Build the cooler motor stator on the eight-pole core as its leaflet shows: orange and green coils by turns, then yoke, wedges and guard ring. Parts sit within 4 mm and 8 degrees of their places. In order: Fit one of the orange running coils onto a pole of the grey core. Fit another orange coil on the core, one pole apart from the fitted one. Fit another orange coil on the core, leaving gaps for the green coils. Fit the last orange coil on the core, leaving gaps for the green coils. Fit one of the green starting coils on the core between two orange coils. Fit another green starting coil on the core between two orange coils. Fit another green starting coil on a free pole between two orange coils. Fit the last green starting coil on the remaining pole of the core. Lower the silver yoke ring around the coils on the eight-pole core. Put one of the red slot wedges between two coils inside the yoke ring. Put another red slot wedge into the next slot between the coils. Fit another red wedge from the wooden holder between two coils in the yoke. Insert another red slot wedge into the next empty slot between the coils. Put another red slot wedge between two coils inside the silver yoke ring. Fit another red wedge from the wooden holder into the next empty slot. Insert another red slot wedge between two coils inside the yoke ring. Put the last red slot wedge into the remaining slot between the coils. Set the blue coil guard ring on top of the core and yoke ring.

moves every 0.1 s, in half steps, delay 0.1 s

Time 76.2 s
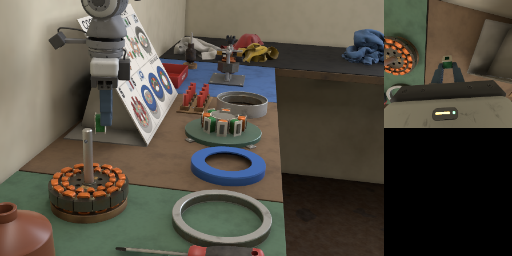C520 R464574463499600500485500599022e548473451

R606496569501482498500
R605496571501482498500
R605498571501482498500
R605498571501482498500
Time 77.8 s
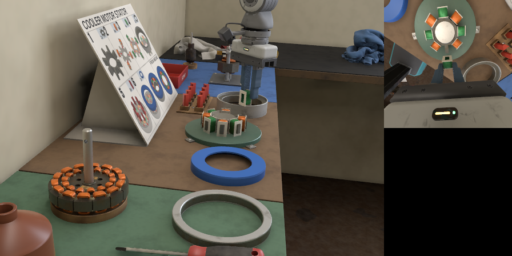C520 R537577518500600500442500581022e583450478

R502552501
R500534500
R500514500
R500504500
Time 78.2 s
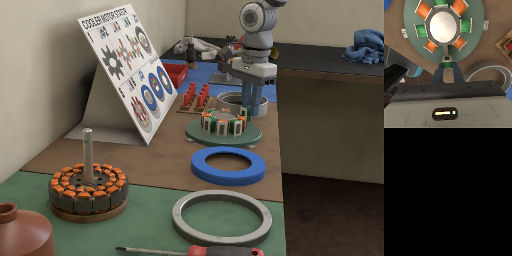C520 R538587518501600500442500581022e579454481

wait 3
R498500499
R496504498
R496506495
R494508494
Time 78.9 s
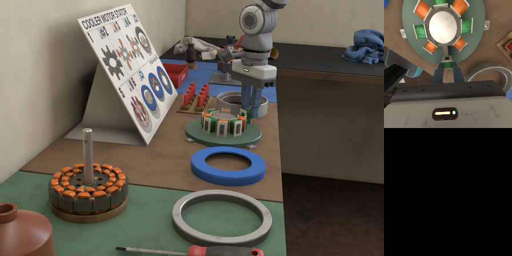C520 R537587518501600500442500581022e579454481

R494506494
R492506493
R490506493
R490506490
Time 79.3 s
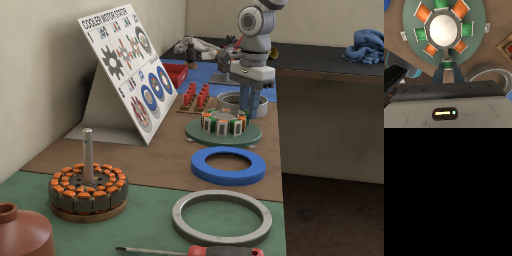C520 R536587517500600500442500581022e578454481

R489506492
R489506492
R490506493
R490506493
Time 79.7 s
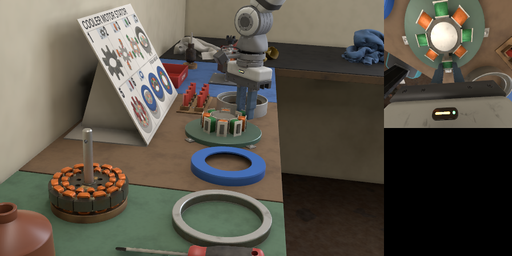C520 R534587515500600500442500581022e577455480

R490506493
R489506492
R489506492
R490506493
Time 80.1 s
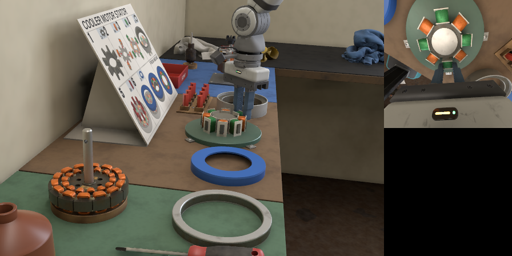C520 R532587514500600500442500581022e576455479

R494506494500500500510
R497506496500500500505
hold
hold
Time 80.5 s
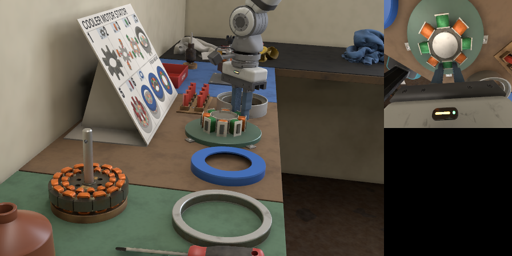C520 R531588513500600500442500581028e575455479

hold
hold
hold
hold
R500492500
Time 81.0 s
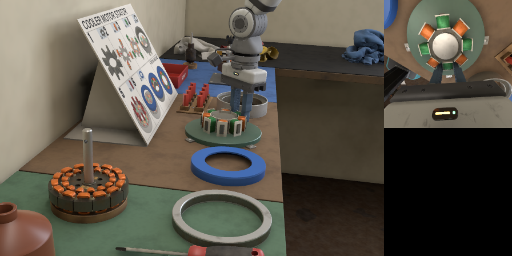C520 R531588513500600500442500581027e575455479

R502482501
R504470502
R504464505500500500540
R503458511500500500540
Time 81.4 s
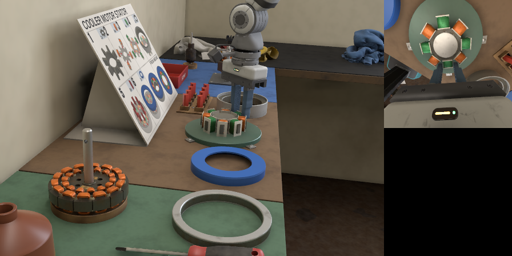C520 R531584513500600500442500581027e578453478

R503458520501502498540
R506470540509508487540
R511488559517514473533
R516500588525520459500
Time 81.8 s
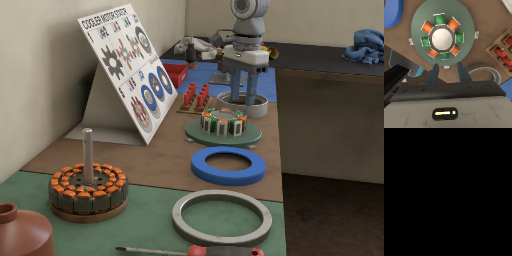C520 R533577519506600504445500583055e578452478

R520500613529526452500
R524500627530528446500
R523500622525526445500
R517500594520522454500
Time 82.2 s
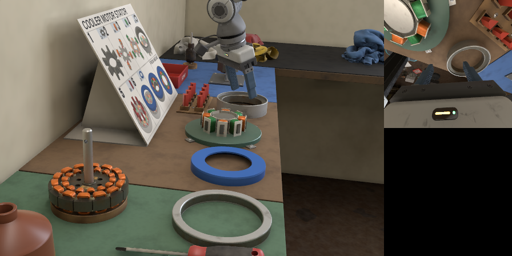C520 R536577541540590517460500592074e568468487

R514504562514516466500
R510514533508508481500
R504526518
R502520508
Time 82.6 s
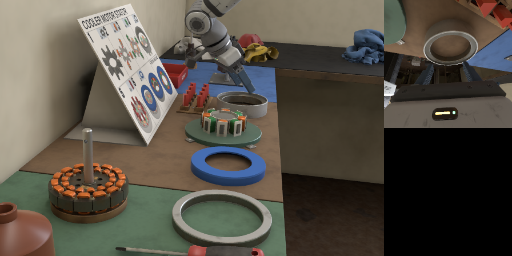C520 R539579552559579519469500595074e563480493

R501508503
hold
hold
hold
R501512503
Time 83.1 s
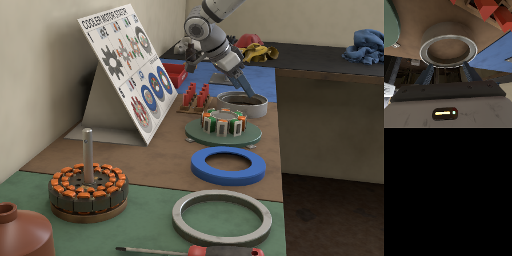C520 R539581553559579519469500595074e562481493

R502524508
R502534508
R500532504500500500528
R500522500
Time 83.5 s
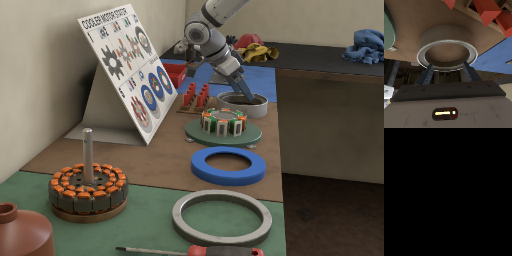C520 R539586554559579519469500595074e561485495

R500510500
hold
hold
hold
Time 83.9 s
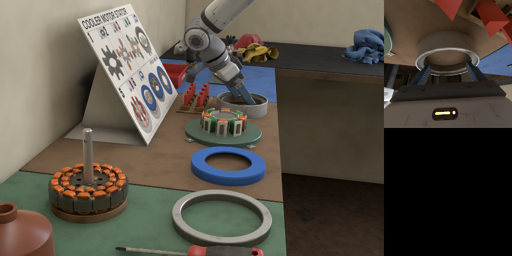C520 R539588554559579519469500595093e561486495

hold
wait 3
R500486500
R500468500
R500436500
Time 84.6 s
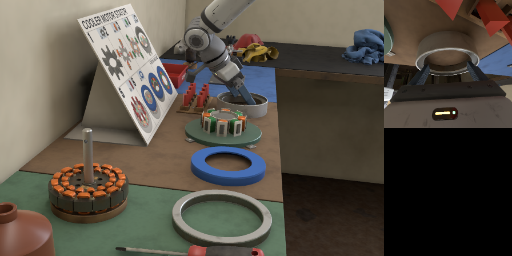C520 R539586554559579519469500595095e561484495

R499414497
R494418485
R489440466500502500500
R477466433
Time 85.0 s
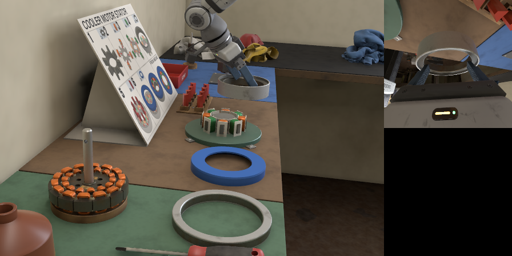C520 R538572551558579519469500595095e564476491

R468486408500504500500
R461498388500506500500
R459500382500506500500
R460500380501506498500
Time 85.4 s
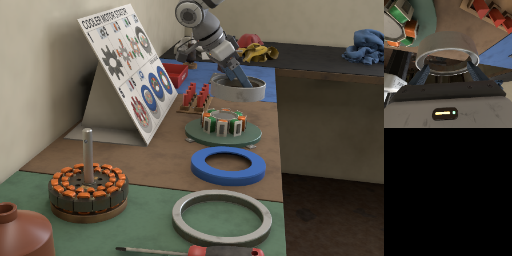C520 R531572531559579517472500596095e560471481

R459500382501506498500
R463500393500506500500
R469500410
R481504439500502500500
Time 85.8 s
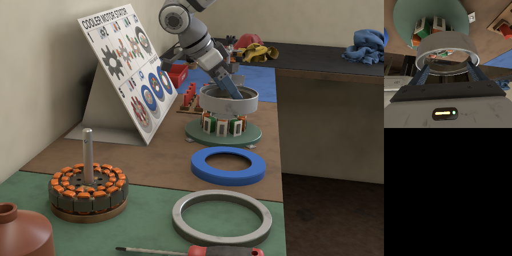C520 R524573510559579515475500597095e556470471

R489510466
R496508491
hold
R500494500
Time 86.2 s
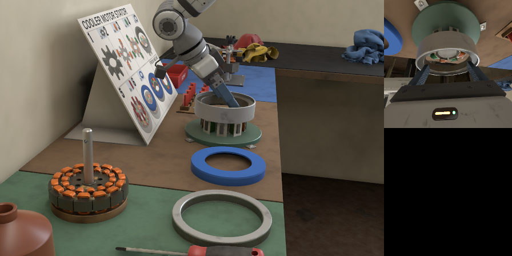C520 R522575506559579515476500597095e555471469

hold
hold
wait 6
R500496500
R500500500500502500500
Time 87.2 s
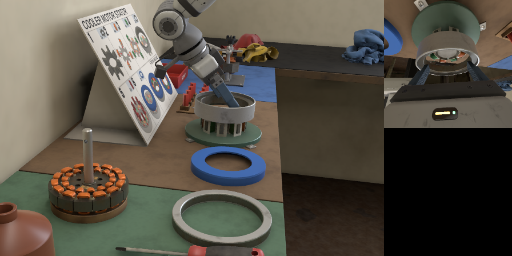C520 R522575506559579515476500597095e554471469

R502504501
R502506501
R500506500
R498506499
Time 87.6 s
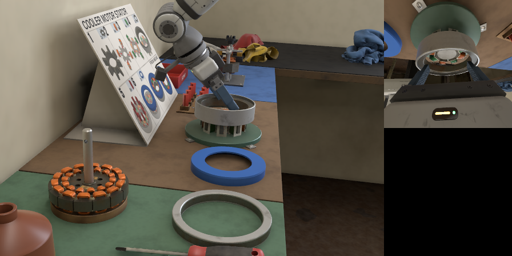C520 R522577506559579514477500597095e554472469

R499508497
R501508498
R501506498
R500504500
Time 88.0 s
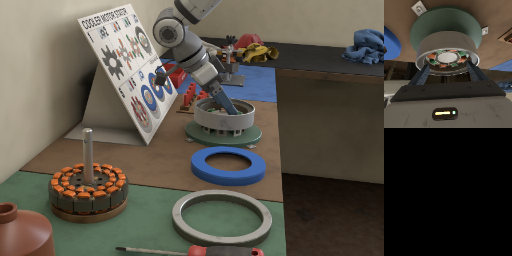C520 R522580506559579514477500597095e553473470

R500506500
R500506500
R500506500
R500506500
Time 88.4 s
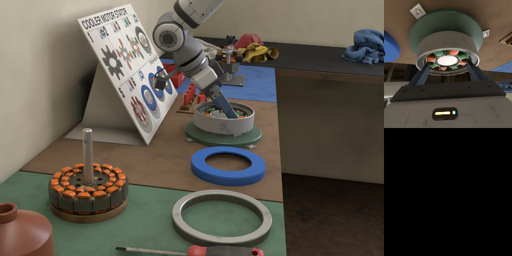C520 R522582506559579514477500597095e552475470

R501506498
R501506498501500498491
hold
hold
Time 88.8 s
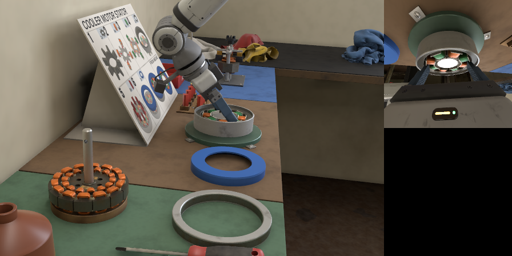C520 R522583506560579515477500597089e551476470

hold
hold
hold
R500492500
R501478503499500502460
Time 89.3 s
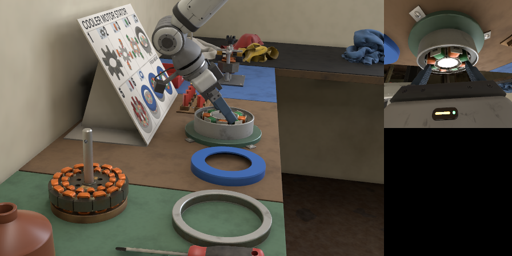C520 R522583506560579515477500597086e552476470

R499464511499500502460
R497460521498502504460
R489474537496510516460
R480492553494518531464
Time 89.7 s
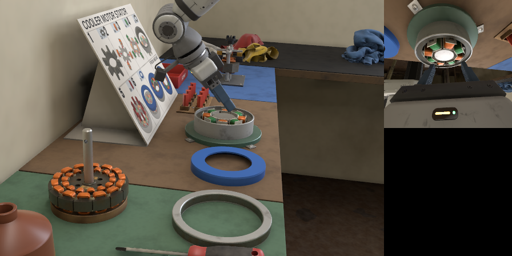C520 R521576510557581512479500598056e555472472

R472504580494526545500
R464508603495530554500
R458508618497532560500
R459506617500532559500
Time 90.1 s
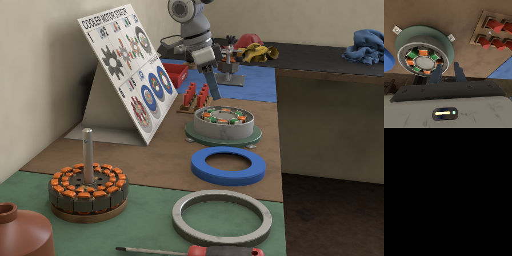C520 R514578529527596500499500600029e563471484

R465504597503526549500
R474504572503520536500
R485510540503510520500
R494516515501504510500
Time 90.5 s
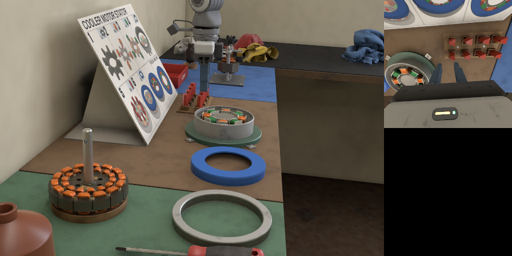C520 R509579544501600500513500599029e568472492

R499516502501500503500
hold
hold
hold
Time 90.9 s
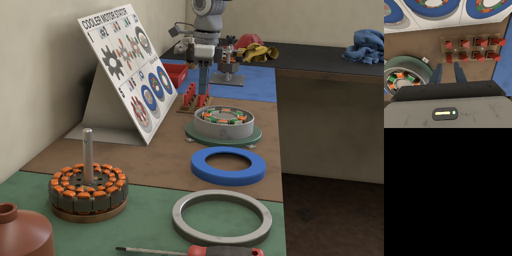C520 R509581544500600500513500599029e568473492

R501498498
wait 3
R495508504500504500500
R489516508500506500500
R489522508
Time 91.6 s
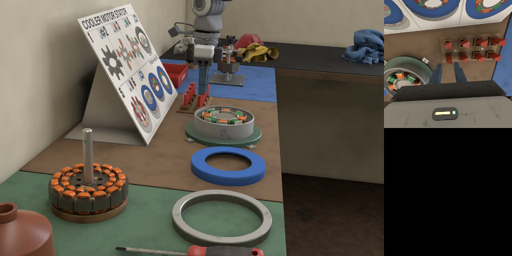C520 R508582545500600500515500599029e567474493

R494518506500502500478
R499512502
hold
hold
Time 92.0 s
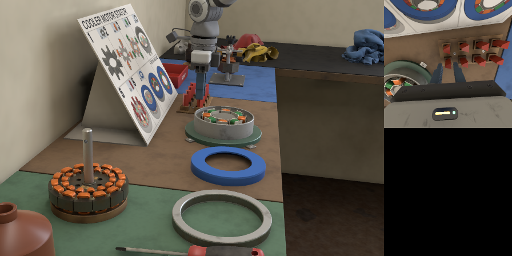C520 R507585546500600500516500599017e566476494

hold
hold
R500498500
R500486500
R500470500
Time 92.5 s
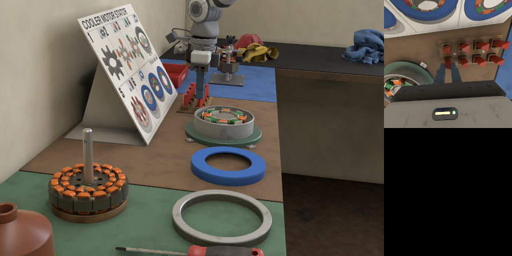C520 R507585546500600500516500599014e566476494

R502446501
R501432498
R501432489
R500446479500494500500
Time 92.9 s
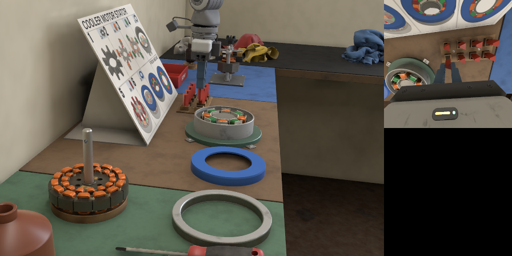C520 R507574545500600500516500599014e569470491

R502470476500472500500
R502488471500448500500
R502500455498424499500
R503502436500408500500
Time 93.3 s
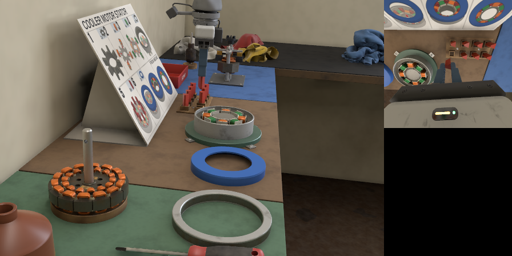C520 R507568540500600500492500600014e570465487

R504504422501396498500
R504504418500392500500
R503506415500388500500
R505504416500388500500
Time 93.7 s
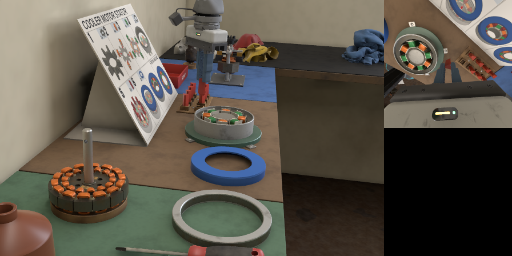C520 R508569525500600500429500570014e571459479

R505504416501388498500
R503504420501392498500
R502504433498408499500
R503502452498430499500
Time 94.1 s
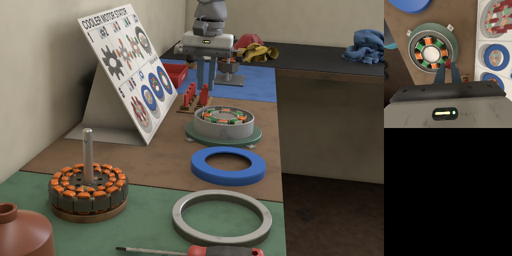C520 R509570508500600501400500502014e572454471

R503506474500460500500
R501512485500482500500
hold
R499504497
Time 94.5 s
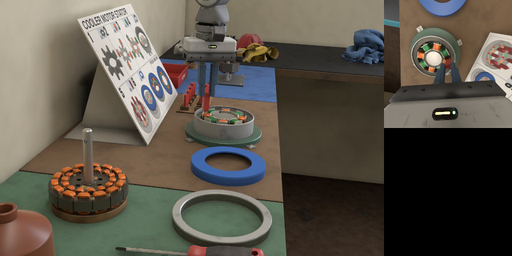C520 R509572503501600500403501476014e571453469

R500500500
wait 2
R500506500
R501512498497498501500
R501522498
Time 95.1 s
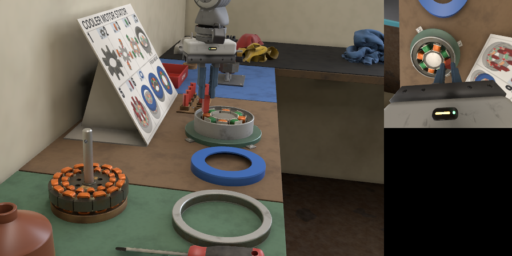C520 R509573503501600500403501477014e571454469

R500528500500500500500
R502534501
R503536499
R503530499
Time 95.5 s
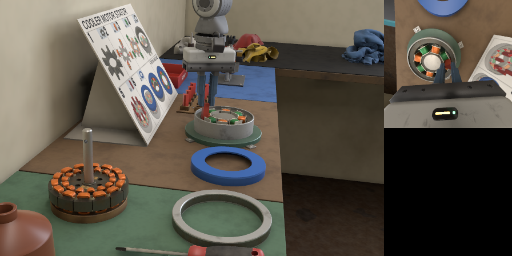C520 R509579503501600500403501476014e568457471

R503522499500500500510
R500512500500500500507
hold
hold
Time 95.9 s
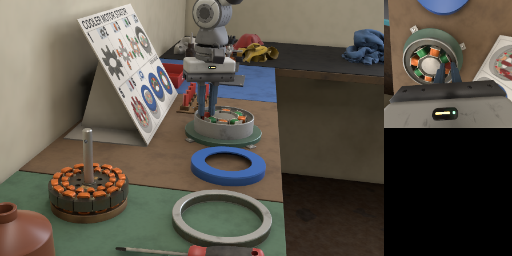C520 R510583503501600500403501476021e567458472

hold
hold
hold
hold
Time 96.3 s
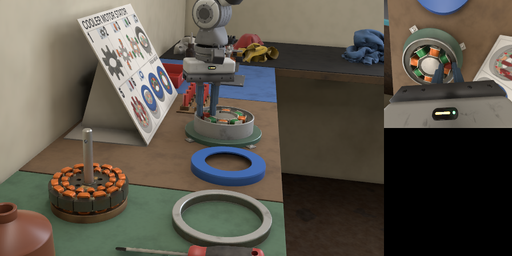C520 R510583503501600500403501476021e567458472

hold
hold
R500490500
R501480503500500500508
R499466511
